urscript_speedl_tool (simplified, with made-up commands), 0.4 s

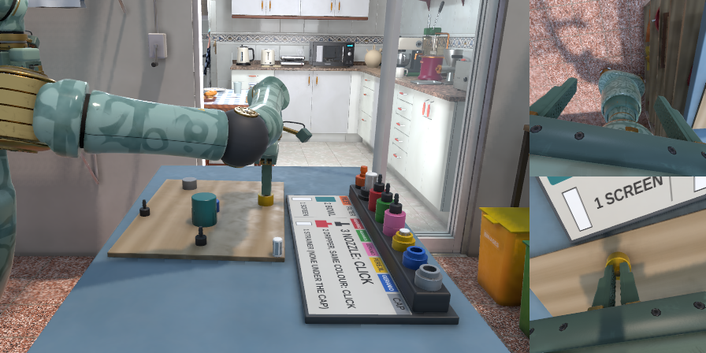R 9 336 997, -1 100 1, -8 1 -100, 8. L -566 154 1059, 0 100 0, 95 0 -32, 110. Base. Camera 384, 0 30 96, 100 -1 0

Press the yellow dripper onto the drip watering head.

right: speedl(in_tool([0.046, 0.052, -0.119, 0.00, 0.00, 0.00]), a=5)
right: rq_move(255)
left: speedl(in_tool([0.000, 0.000, 0.000, 0.00, 0.00, 0.00]), a=5)
left: rq_move(0)
set_base([0.000, 0.000, 0.000])
